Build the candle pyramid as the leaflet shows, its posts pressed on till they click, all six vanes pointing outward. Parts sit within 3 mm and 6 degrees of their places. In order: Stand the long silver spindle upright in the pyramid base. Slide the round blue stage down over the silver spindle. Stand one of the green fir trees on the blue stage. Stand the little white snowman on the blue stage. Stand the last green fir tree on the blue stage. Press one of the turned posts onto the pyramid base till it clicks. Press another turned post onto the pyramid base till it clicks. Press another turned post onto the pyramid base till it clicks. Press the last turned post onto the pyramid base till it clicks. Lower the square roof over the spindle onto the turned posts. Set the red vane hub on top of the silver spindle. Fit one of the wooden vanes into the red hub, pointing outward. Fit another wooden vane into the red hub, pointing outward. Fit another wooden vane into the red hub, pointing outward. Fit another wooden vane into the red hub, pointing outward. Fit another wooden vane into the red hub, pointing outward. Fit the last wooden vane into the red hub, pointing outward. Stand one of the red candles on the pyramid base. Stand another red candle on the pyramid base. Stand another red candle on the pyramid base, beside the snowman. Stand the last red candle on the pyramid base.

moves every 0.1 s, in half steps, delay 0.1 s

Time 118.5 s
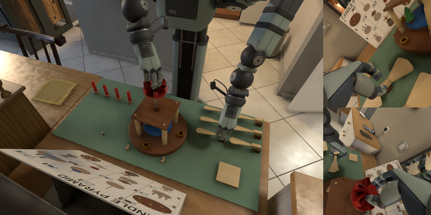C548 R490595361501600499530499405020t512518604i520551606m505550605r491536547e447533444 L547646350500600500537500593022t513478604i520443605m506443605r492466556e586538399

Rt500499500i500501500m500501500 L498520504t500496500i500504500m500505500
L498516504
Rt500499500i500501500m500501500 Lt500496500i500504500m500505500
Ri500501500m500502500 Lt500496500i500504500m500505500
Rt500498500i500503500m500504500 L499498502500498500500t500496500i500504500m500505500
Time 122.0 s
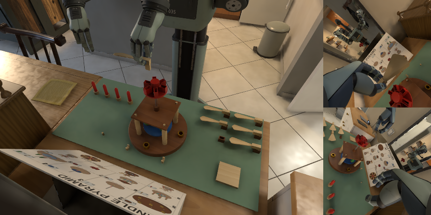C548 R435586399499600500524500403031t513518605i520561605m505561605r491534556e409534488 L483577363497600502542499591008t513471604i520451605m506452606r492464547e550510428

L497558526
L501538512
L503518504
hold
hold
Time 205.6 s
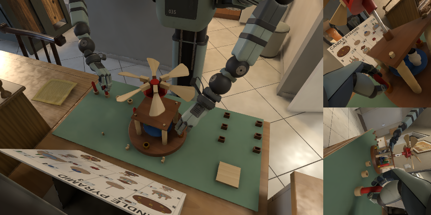C548 R431647411494589454578476443013t513525604i520551605m505551605r492533556e398569502 L513641352472596500562518576023t512478604i520441605m506443605r492465550e576544396

Rt500504500i500495500m500495500 Li500501500r500501504
Ri500495500m500495500 Li500502500r500500503
Rt500501500i500499500m500499500 Lr500500502
Rt501506498i499498499m500498498r500500499
R502494501t501513496i498495498m500495497r500500497 L502494501
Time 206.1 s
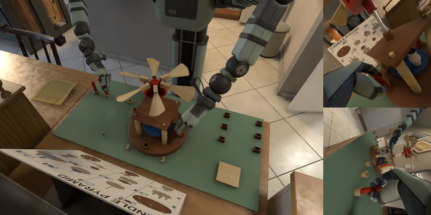C548 R431647411493589454578476443009t513526605i520548606m505547606r492533556e398569502 L513641352472596500562518576023t512478605i520443605m506443605r492466555e576544396

R502476501t502516494i498493497m500493496 L504476502
R504456500 L507456495499500497500t500501500i500499500m500499500
R518442496502498501500i499491497m499493497r500500498 L522452464498506492500
R537440490502494501500r500500498 L537458431498514487500t500502500m500499500
R566462474502488501500t501514496r500500498 L547468409500518484500i500499500
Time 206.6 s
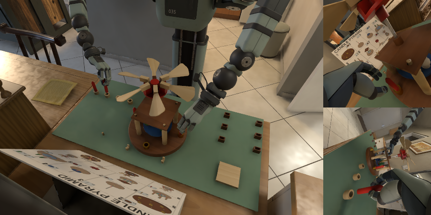C548 R434635410494589454580477444005t513529604i521549606m505546605r492534552e398566504 L517631345477597499567516573025t512479605i520442605m506442605r492466555e578538398

R592486463504482500500i497490496r500500498 L550474402499518481500t500502500i500498500m500498500
R604498458507480499500e513480400 L550474400499520481500
R603496460504482500500r500500498 L549476406498518483500
R603496465503482499500 L545476417497516485500
R602496466503482499500 L537476431497514485500t500501500i500499500m500499500
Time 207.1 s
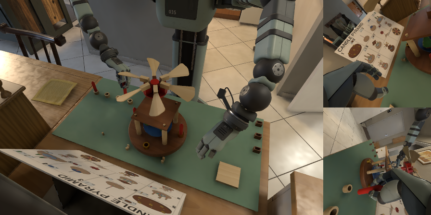C548 R461634399502591458588479458005t512529604i520548605m505545605r492534549e403560479 L530625318494600501580504560029t512481605i520440605m506440605r492466555e574550394

R603496465504482500500t502514495r500501498 L529482450497510489500
R602496462504482500500e549498408 L519488469498506495500
R602498462503482499500 L511494488499502497500
R599498465503482499500
R588498468503484499500m500496498r500501500 L500496504498500499500
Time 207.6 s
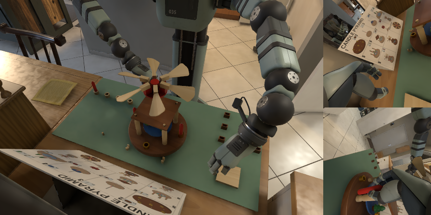C548 R490633388509592463594480473005t512529604i520548605m505545605r492535547e417558454 L535623310500600500583500556030t512482604i520439605m506439605r492466555e572561391

R572502475503486499500
R544510485
R516520495500498500500
R502514501
hold
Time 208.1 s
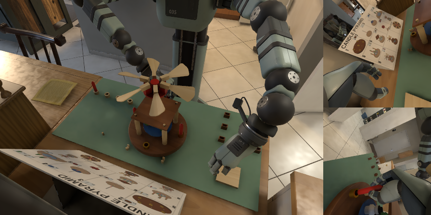C548 R501637384511593465596480479005t512529604i520548605m505545605r492535547e426560446 L535623309500600500583500555030t512482604i520439605m506439605r492466555e572561391

hold
hold
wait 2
R496500503 L498498508
L497496510
hold
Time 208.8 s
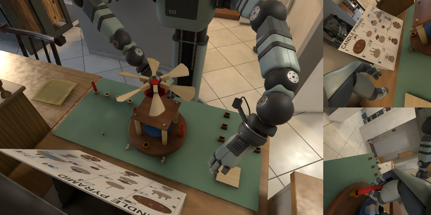C548 R500637384511593465596480479005t512529604i520548605m505545605r492535547e425561446 L535623310500600500583500555030t512482604i520439605m506439605r492466555e572560391

hold
hold
R499492502503498499500
R497488501505498498500
R497492501508500498500
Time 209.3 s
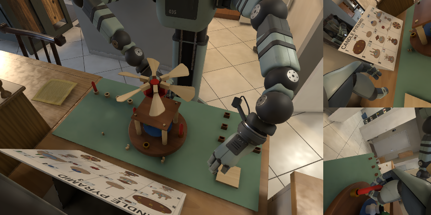C548 R500636383512593466596480479005t512529604i520548605m505545605r492535547e426560446 L535622310500600500583500555030t512482604i520439605m506439605r492466555e572560391

R497498501509500496500
R497500501505500498500
hold
hold
hold
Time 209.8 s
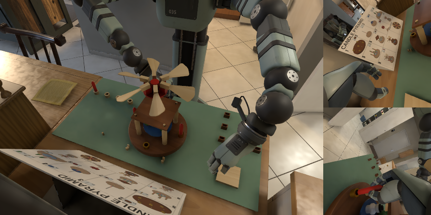C548 R500636383513595471595480478005t512529604i520548605m505545605r492535547e426560445 L535623310500600500583500555030t512482604i520439605m506439605r492466555e572560391

R500500504
R500506504
R498510504
R498510504
R499508502
R499508502
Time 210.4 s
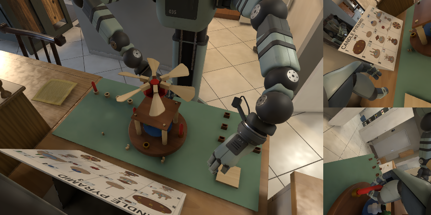C548 R500638384513595471595480478005t512529604i520548605m505545605r492535547e426561445 L535622310500600500583500555030t512482604i520439605m506439605r492466555e572560391

R500510504
R500510504i498490496m500497499r500501499e498516499
R499508502
R499508502
R499508502
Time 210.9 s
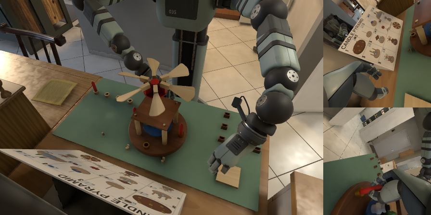C548 R500640384513595471595480478005t512529604i520548605m505546605r491536547e426564445 L535623310500600500583500555030t512482604i520439605m506439605r492466555e572560391

R499506502
R498504504
hold
hold
hold
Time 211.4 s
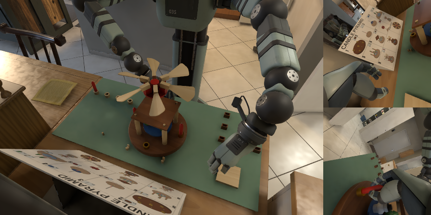C548 R500641384513595470595480478005t512529604i520548605m505546605r491536546e426564445 L535622310500600500583500555030t512482604i520439605m506439605r492466555e572560391

Rt502507498i499495498m500498499
R498500504t500499500i500499500m500499500
Ri500501500m500501500
hold
Rt500499500i500501500m500501500
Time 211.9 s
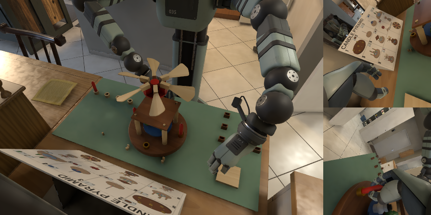C548 R500641384513595471595480478008t512528604i520550606m505547605r491536546e426564445 L535623310500600500583500555030t512482604i520439605m506439605r492466555e572560391

R501500503m500502500
Rt500495500i500505500m500506500
R502498505t500493500i500508499m500512499r500499504
R508494523i499507499m500509500
R510484540501502498500t501500500i499500500m500502500r500499504
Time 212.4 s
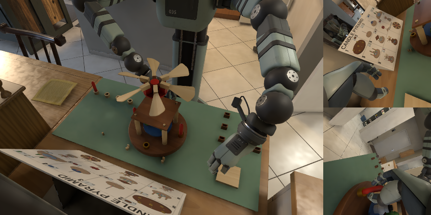C548 R500641385513595471595480478023t512522604i520557605m505557605r492535549e426564445 L535623310500600500583500555030t512482604i520439605m506439605r492466555e572560391

R491460550506504497500t501499500i500501500m500501500r500499505
R464440549512504495500
R430452533516506491500t500499500r500499504
R402476518520508488500e452500556
R389492513522508489500e454508557
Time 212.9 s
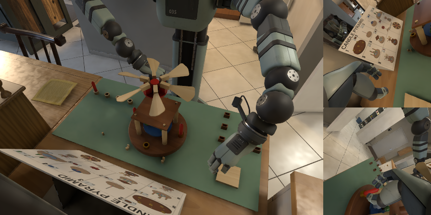C548 R487631395518597481593477470024t513521604i520558605m505558605r492534555e414558458 L535622310500600500583500555030t512482604i520439605m506439605r492466555e572560391

R389498517519508490500e463506553
R391498525519508490500e468506551
R394498532521508491500t500499500e471508550
R394498532521508491500
R394498532519508490500
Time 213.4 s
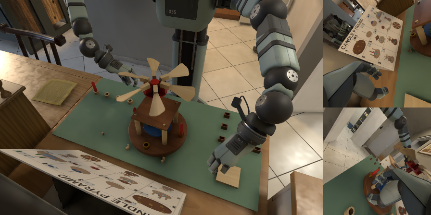C548 R457631402527596498587475458024t513521604i520558605m505558605r492534555e405559473 L534622310500600500583500555030t512482604i520439605m506439605r492466555e572560391

R393500533520508488500
R393500533522506489500m500501500
R394500532521506491500
R397498531521508491500
R409500530518508492500
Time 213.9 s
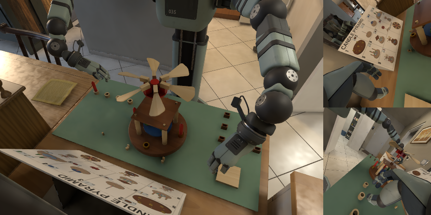C548 R428631412537592514581475447025t513520604i520558605m505559605r492534555e403560479 L534622310500600500583500555030t512482604i520439605m506439605r492466555e572560391

R422502526515506492500
R452508517509502496500
R477516508505502498500
R495512504
hold
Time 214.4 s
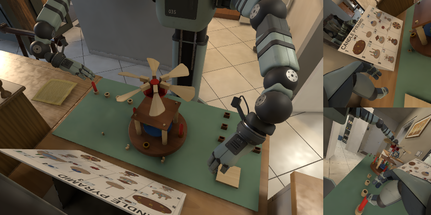C548 R416633416542589520578476442025t513520604i520558605m505559605r492534555e403562477 L534622310500600500583500555030t512482604i520439605m506439605r492466555e572560391

hold
hold
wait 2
R504498500
hold
hold
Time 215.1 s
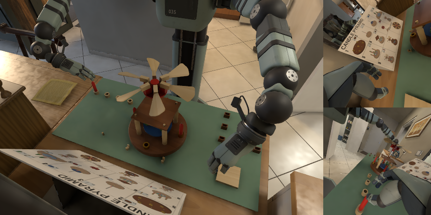C548 R416633416542589520578476442025t513520604i520558605m505559605r492534555e403562477 L534622310500600500583500555030t512482604i520439605m506439605r492466555e572560391

hold
R500498504 L499498506 B500500501
R498498512 L492498507500502500500 B502500504
R495498522500504500500 L482498508500504500500 B503500508
R491500529500506500500 L472500510500506500500 B505500512
R489498537500506500500 L463500514500506500500 B506499516
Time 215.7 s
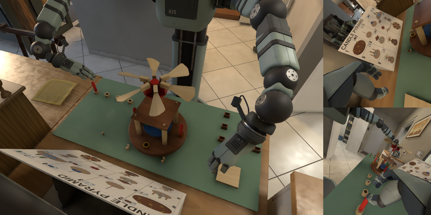C548 R416633416542589520578476442025t513520604i520558605m505559605r492534555e402562477 L534622310500600500583500555030t512482604i520439605m506439605r492466555e572560391

R486498543500506500500 L460498515500506500500 B507499518
R484498546499508502500 L457498517500508500500 B507500520
R486498547500508500500 L455498517499508502500 B507500520
R489498546500508500500 L457498517499508502500 B507500520
R488498543500508500500 L462498516500508500500 B507500518
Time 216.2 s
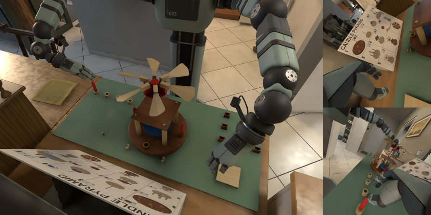C548 R416633416542589520578476442025t513520604i520558605m505559605r492534555e399560476 L534622310500600500583500555030t512482604i520439605m506439605r492466555e572559391

R489498537500506500500 L466498513500506500500 B506499516
R491498529500504500500 L474500511500504500500 B505499513
R493498521 L482498508500504500500 B504500509
R498498512 L492498507
hold
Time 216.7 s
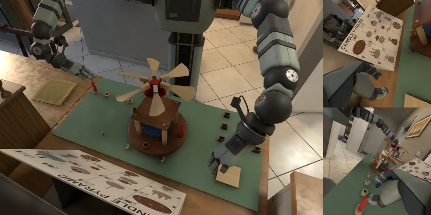C548 R416633415542589520578476443025t513520604i520558605m505559605r492534555e397559475 L534622310500600500583500555030t512482604i520439605m506439605r492466555e572559390

hold
R503496504
hold
hold
hold
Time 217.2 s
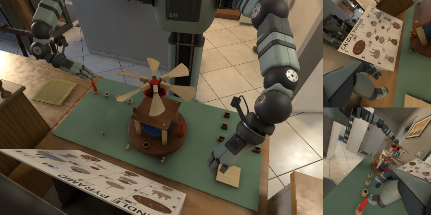C548 R416633416542589520578476443025t513520604i520558605m505559605r492534555e397559475 L534622310500600500583500555030t512482604i520439605m506439605r492466555e572559390

hold
R503500504
R503516504
R502532501
R503540499
R502544501t500501500i500499500m500499500
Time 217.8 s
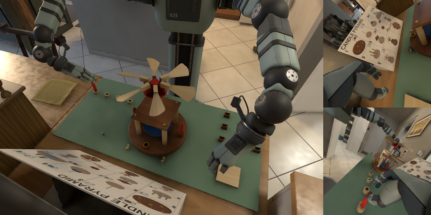C548 R416640416542589520578476443025t513520604i520558605m505559605r492534555e398562473 L534622310500600500583500555030t512482604i520439605m506439605r492466555e572559391

R502538501t500504500i500496500m500496500
R501530503
R502514501t500504500i500496500m500496500
R504504502t500504500i500496500m500496500
R504498502i500496500m500496500
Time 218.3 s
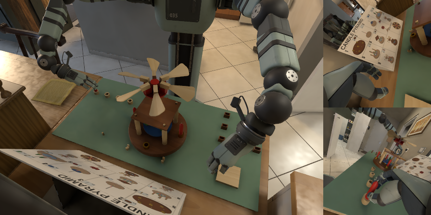C548 R416647415542589520579476443016t513525604i520553605m505554605r492534555e398566470 L534622310500600500583500555030t512482604i520439605m506439605r492466555e572559391

Rt500503500i500496500m500496500
Rt500504500i500495500m500496500
Rt500499500i499500500m500496500
Ri500501500m500496500
Rm500496501
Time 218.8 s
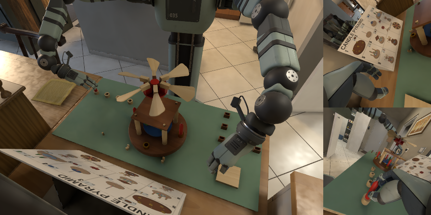C548 R416647416542589520578476443011t512526605i520551606m505548605r492534555e398566470 L534622310500600500583500555030t512482604i520439605m506439605r492466555e572559390

Rm500496500
Rm500495500
Rt500506499i499497499m500498498
Rt501510497i499495498m500497497r500500497
Rt501508498i499495499m500499498
